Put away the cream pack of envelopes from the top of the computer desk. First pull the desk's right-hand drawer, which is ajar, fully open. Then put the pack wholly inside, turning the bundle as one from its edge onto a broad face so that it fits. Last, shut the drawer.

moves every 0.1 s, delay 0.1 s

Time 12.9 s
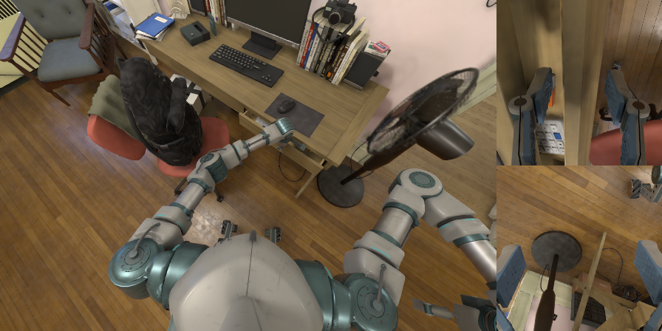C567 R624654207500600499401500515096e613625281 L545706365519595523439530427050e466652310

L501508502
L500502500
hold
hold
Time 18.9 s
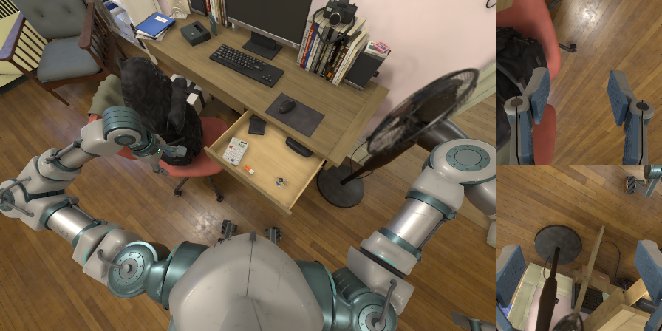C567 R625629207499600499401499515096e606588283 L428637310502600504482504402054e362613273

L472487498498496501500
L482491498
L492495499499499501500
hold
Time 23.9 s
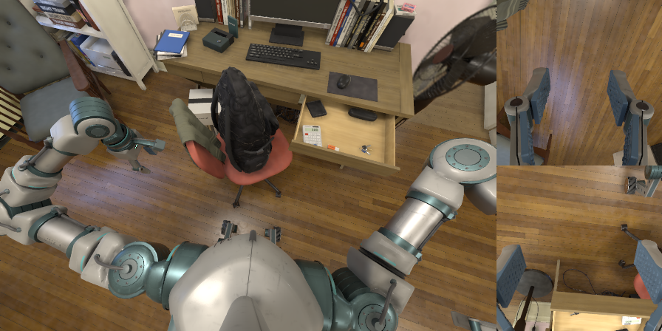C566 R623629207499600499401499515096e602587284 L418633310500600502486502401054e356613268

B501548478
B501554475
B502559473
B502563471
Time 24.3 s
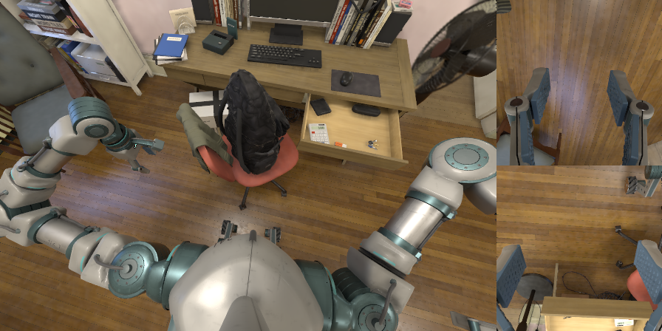C566 R624629207500600499401500515096e604587283 L418634310500600502486502401054e358613267

B503566470
B503569468
B503572467
B502573467
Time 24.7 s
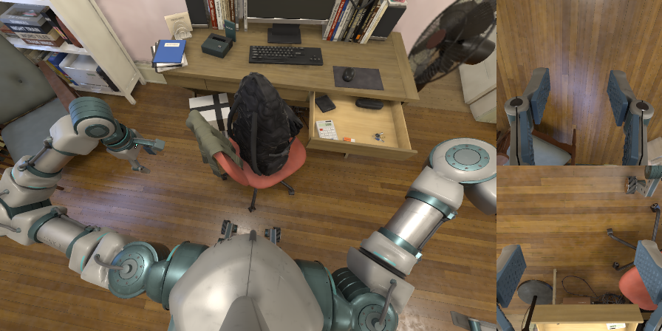C567 R624629207500600499401500515096e604587283 L419634310500600502486502401054e358613268

B502572468
B502570468
B503568468
B502566470
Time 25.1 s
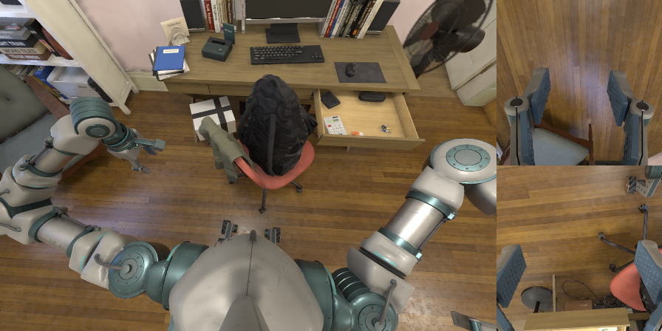C567 R625628207500600499401500515096e609587284 L420634310500600502486502401054e363613266

B502562472
B502557474
B502550477
B501544480
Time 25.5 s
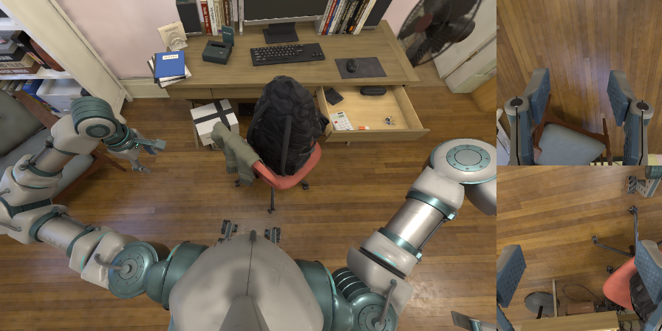C567 R626628207500600499401501515096e608587282 L421634310501600502486502401054e362613268

B501538483
B500531486
B500523489
B500514493
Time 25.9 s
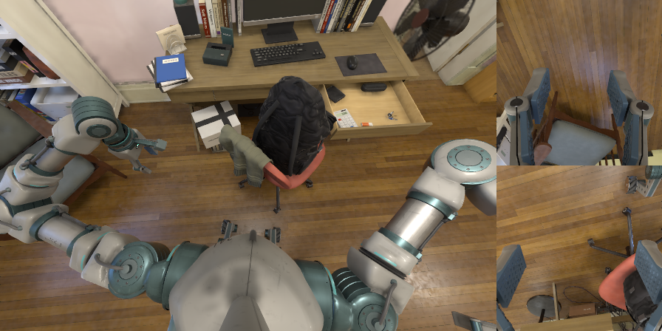C567 R626628206500600499401500515096e609587282 L421634310500600502486502401054e363613268

B500506497
B501503499
B503507498
B506513496
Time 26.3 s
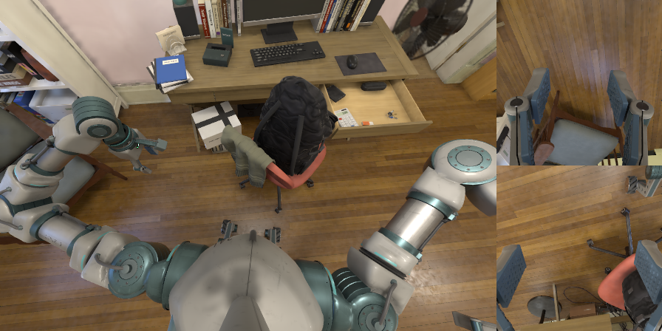C567 R626629206500600499401500515096e607588282 L421634310500600502486502401054e361613269

B508519494
B511525492
B513531491
B516535489
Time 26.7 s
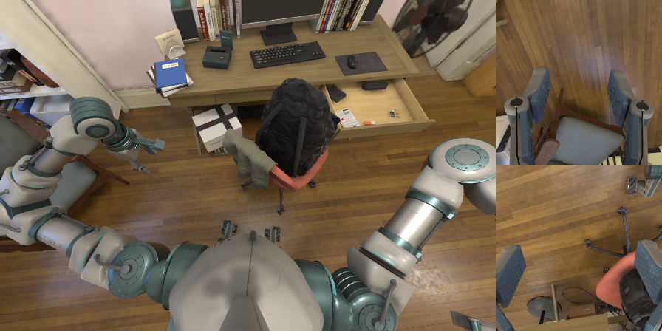C566 R624629207499600499401500515096e605587283 L418633310500600502486502401054e359613267

B518539487
B520542486
B522547484
B523551483
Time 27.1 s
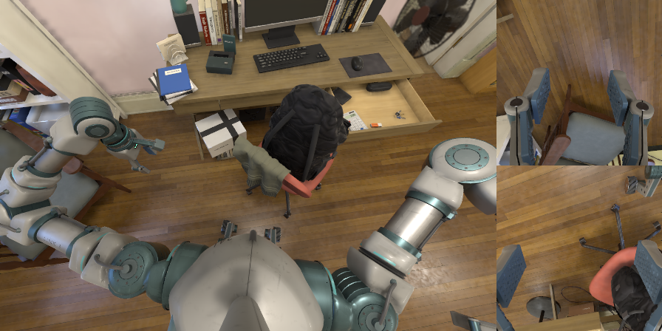C567 R624629207500600499401500515096e606587282 L419634310500600502486502401054e361613265

B525555482
B527559481
B529562480
B529564479
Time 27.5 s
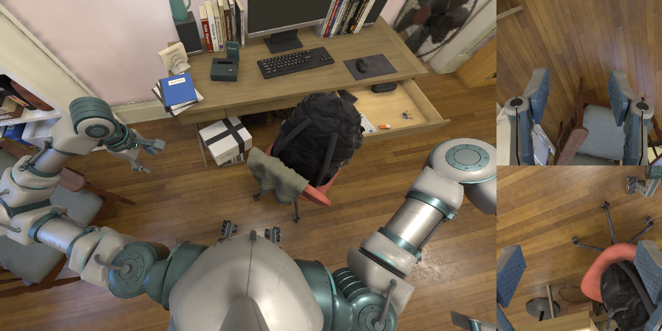C566 R624629207500600499401500515096e607587282 L419634310500600502486502401054e361613265

B530565479
B531567478
B531566478
B531567478
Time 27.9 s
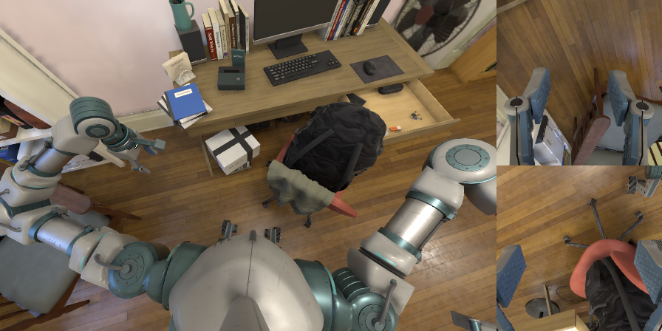C567 R625629207500600499401500515096e609587282 L420634310500600502486502401054e363613265

B532568478
B532568478
B530566478
B529564479
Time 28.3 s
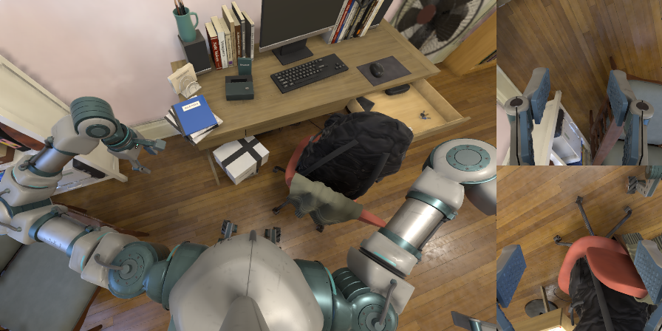C567 R625629207500600499401500515096e609587281 L420634310500600502486502401054e363613265

B529562479
B528561480
B527558481
B525555482
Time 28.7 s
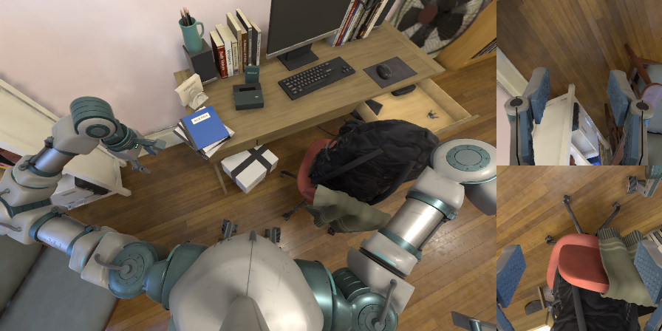C567 R625628207500600499401500515096e609587281 L420634310500600502486502401054e363613265

B524551483
B522548484
B520543486
B517539488
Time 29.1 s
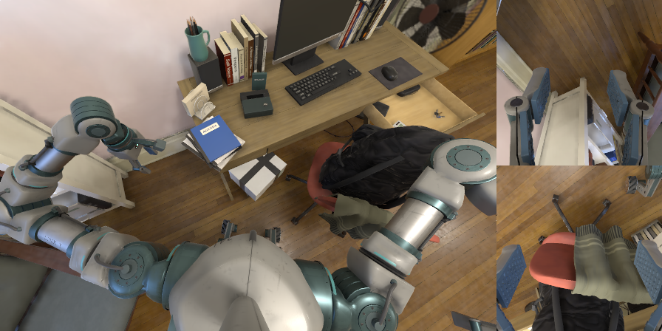C567 R626628206500600499401500515096e609587281 L420634310500600502486502401054e363613266

B515534489
B513529490
B511523492
B508518494
